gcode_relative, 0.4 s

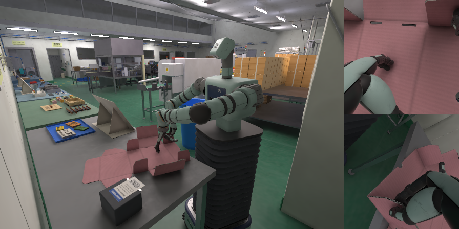R 344 -114 61, 26 -16 -95, -1 99 -17, 0, tips 13 31 104, 18 43 105, 3 43 105. L 403 10 44, -50 32 -80, -68 42 60, 81, tips 13 31 89, 18 -110 90, 3 -109 92. Base. Camera 701 859 545, -34 -89 -31, -93 36 -1

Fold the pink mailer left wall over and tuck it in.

T1 G91 G1 X37.2 Y-0.6 Z17.7 A-0.2 B5.3 C-0.7 S0.0
T1 M100 (thumb) 0.0 1.1 -0.3
T1 M100 (index) 0.0 -1.2 -0.2
T1 M100 (middle) 0.0 -1.8 -0.6
T2 G91 G1 X0.3 Y-0.3 Z-0.1
T2 M100 (middle) 0.8 -1.8 -1.9
